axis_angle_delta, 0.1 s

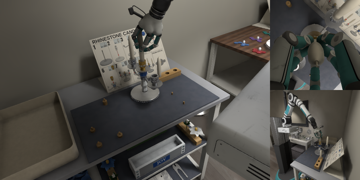R 644 -100 1116, 43 19 -88, -39 -84 -38, 19, tips 0 -18 146, 17 -5 146, 10 14 147, -11 15 147, -15 -5 146. Base. Camera 85 414 1437, 63 -50 -59, -68 -73 -10

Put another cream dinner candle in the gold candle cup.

position: 0.0 0.0 0.0; gripper: 0.4; thumb: 0.1 1.1 -0.5; index: -1.8 0.4 -1.0; middle: -1.3 -1.6 -1.2; ring: 1.3 -1.4 -1.0; little: 1.7 0.5 -1.1
base: 0.0 0.0 0.0
